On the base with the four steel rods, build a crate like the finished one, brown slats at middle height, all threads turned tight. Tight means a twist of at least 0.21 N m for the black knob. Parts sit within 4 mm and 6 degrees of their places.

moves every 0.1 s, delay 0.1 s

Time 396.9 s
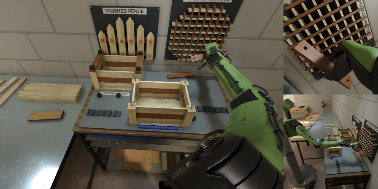C547 R606616438544569558487441580033t515521624i524569625m507570625r490542556e589590317 E465547

R503499498 B500500437
R501499498 B500500437
R499499499500500500500 B500500444
B500500456
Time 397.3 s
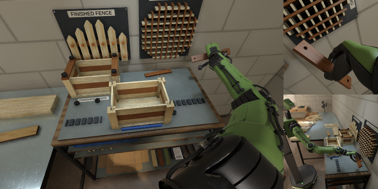C547 R606616437544569558487441580033t515521624i524569625m507570625r490542556e587590319 E465547

B500500473
R497500501
hold
R497499501
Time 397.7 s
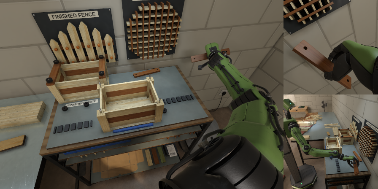C547 R606616438544569558487441580033t515521624i524569625m507570625r490542556e589590317 E465547

hold
hold
hold
R499492501501498499500
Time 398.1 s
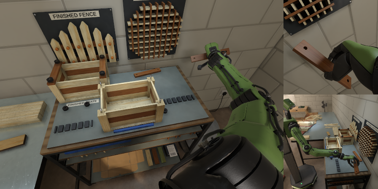C547 R606615438544569558487441580033t515521624i524569625m507570625r490542556e588590317 E465547

R498484501503495497500
R496475501504491496500
R493470501505488495500
R487466501505486494500t502514497i500493499m499494499r500501499
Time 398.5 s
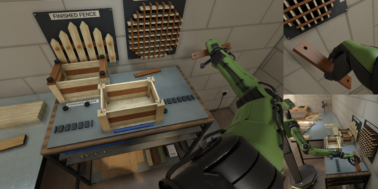C547 R604606439540563567475438574033t515521624i524569625m507570625r490542556e593584316 E465547

R482466501505484494500
R477468500504483494500
R474471498502483494500
R470475496501483494500
